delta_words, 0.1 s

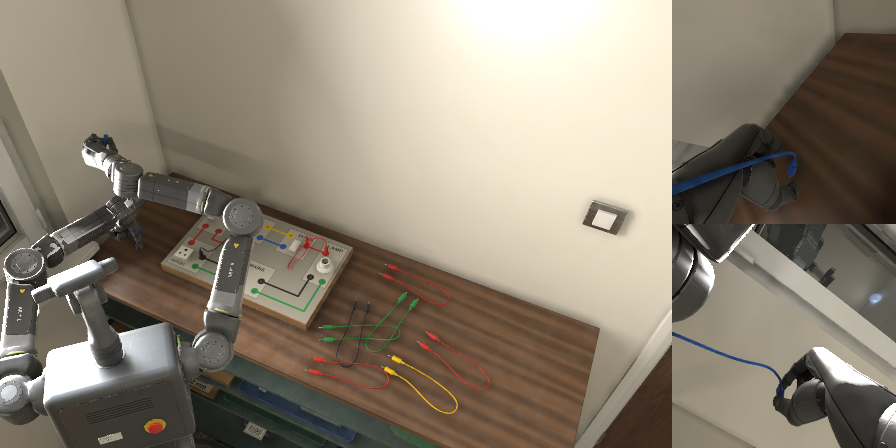R -615 1113 1325, -5 8 100, -100 1 -5, 0, tips 15 36 124, 16 57 125, 7 45 63, -10 43 56, -22 41 51. L -608 1491 1293, 20 98 -9, 69 -21 -70, 22, tips 15 -21 124, 15 -73 125, 6 -43 74, -10 -40 66, -22 -39 60. Base. Camera 2364, 1 74 68, 100 -2 0

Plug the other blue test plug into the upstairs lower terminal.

R right 0 close 1t504526489i505476488m500500500r500500500l500500500 L right 3 down 5 away 3 tipright 1 close 6t500495500i500503500m500500500r500500500l500500500 B500500500
